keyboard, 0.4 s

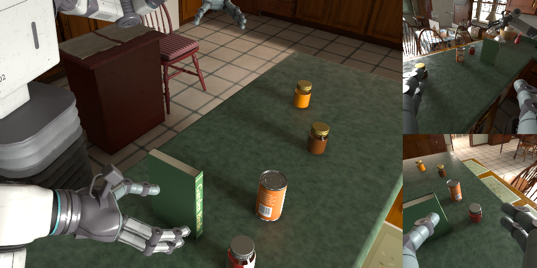R -60 454 380, 78 48 40, 46 0 -89, 91, tips 0 -54 146, 12 53 147, -12 53 147. L 59 413 1112, 7 30 -95, -99 -6 -10, 126, tips 0 75 145, 12 -74 147, -12 -74 147. Camera 709, 0 61 79, 100 0 0

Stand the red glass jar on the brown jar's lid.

R> d44 f83 w9 k2 j4
